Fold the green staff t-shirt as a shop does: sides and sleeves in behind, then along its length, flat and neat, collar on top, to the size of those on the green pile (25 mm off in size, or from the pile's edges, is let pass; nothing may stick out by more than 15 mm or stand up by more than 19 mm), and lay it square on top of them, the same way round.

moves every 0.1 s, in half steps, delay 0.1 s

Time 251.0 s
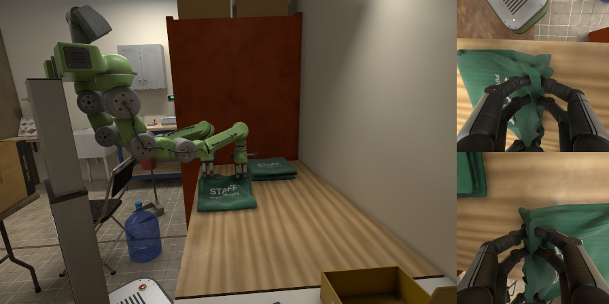C515 R509609544499598519505519402005t518487645i518509644m482509644r482489645e446558491 L467609544501600491494509599004t518512645i518492644m482492644r482510644e389556541

R501466478508500502500 L498466479494502501500
R503462476508500502500 L501462476
R504460474508500502500 L502460474494500499500
R504458472508500500500 L502458472494500499500
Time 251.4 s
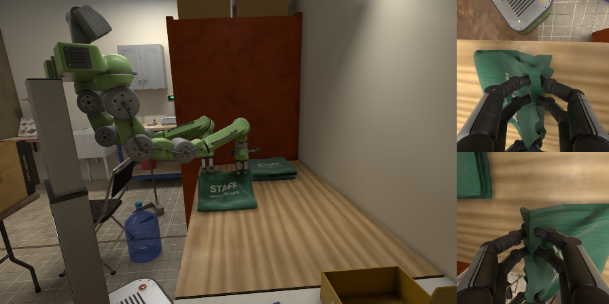C515 R510601539498597525505525403005t518487645i518508644m482509643r482489645e445557487 L467601538501599487495513599004t518512645i518492644m482492644r482510644e390552540

R504458470508500500500 L500460471494502501500
R503458468508500502500 L500458471494502501500
R503460468508500502500r500530483 L502460470494500501500
R505460468506500501500 L503462468494500501500
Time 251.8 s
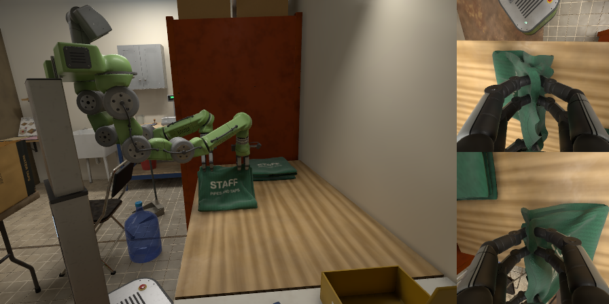C515 R511593533498595531505531405005t518487645i518508644m482508643r482489645e445556482 L468593532501599484495516599004t518512645i518492644m482492644r482510644e392547539

R505462466506500501500 L503462468494502499500t500479489
R505462466506500501500t501522489 L503462468494502499500
R506464464506500499500 L502464464
R506464464506500499500m500473484 L502464464496500501500
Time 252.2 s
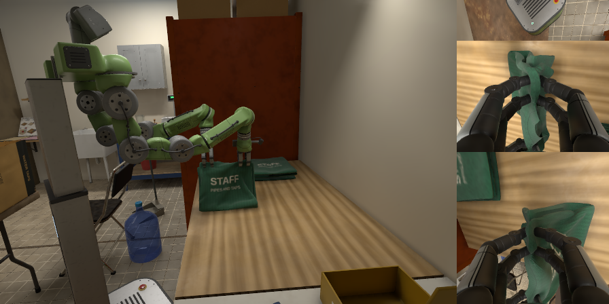C515 R513586526498594535505535406005t518487645i518508644m482508643r482489645e446553479 L469586525501598480496520598004t518512645i518492644m482492644r482510644e393542537

R504464462506500501500r500530482 L502466464496500501500e511482488
R504464462506500501500t500523488 L504464462494500499500e515486489
R506466462506500501500e504490489 L504464462e511482488
R506466462504500501500e512486484 L502466464496500499500e508488493
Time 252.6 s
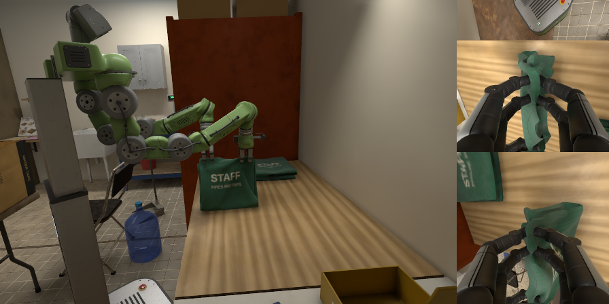C515 R514579518498592539504539408005t518487646i518508644m482508643r482489645e447551475 L471579517501597478496522597004t518512645i518492644m482492644r482510644e395539534

R506464462504500501500e510490492 L502464464496500501500e511476488
R504462462506500501500e510496492 L501464465496500501500e511470488
R504462464e512500490 L502462464496500499500e509468488
R506462464 L502462464
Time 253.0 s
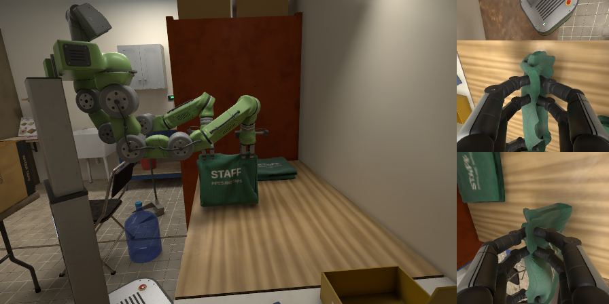C515 R516572511498591542504542409005t518487646i518508644m482508643r482489645e449549471 L472572509501597475496525597004t518512645i518492644m482492644r482510644e397533531

R505458466 L501460465
R503458466 L501458467
R503460468 L498460469
R502460470 L498462469
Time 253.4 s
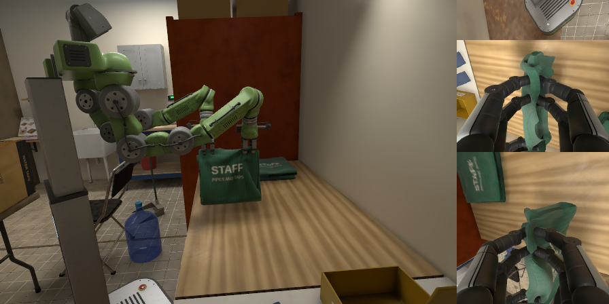C515 R517564504497591542504542409005t518487646i518508644m482508643r482489645e450541468 L473564502501597475496525597004t518512645i518492644m482492644r482510644e399527528

R502464474 L500466471
R501468478 L499468475
R502472482 L498472479
R499474484 L498478483
